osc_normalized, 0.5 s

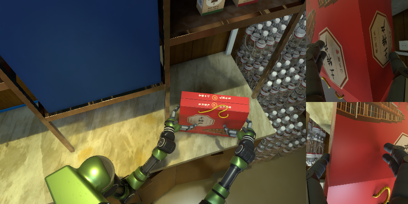R 835 190 206, 22 83 -52, -97 15 -17, 106, tips 0 -63 145, 12 60 146, -12 60 146. L 642 382 183, 93 16 -32, -7 96 27, 126, tips 0 74 145, 12 -71 147, -12 -71 147. Camera 171 -152 1571, 22 45 -86, 85 -52 -5

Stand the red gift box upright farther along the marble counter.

[0.039, -0.032, 0.002, 0.000, 0.000, 0.000, -0.48, 0.000, -0.018, 0.007, 0.000, 0.017, 0.001, 0.000, 0.017, 0.001, -0.039, 0.033, 0.000, 0.000, 0.000, 0.000, -0.83, 0.000, 0.020, 0.011, 0.000, -0.017, 0.001, 0.000, -0.017, 0.001]
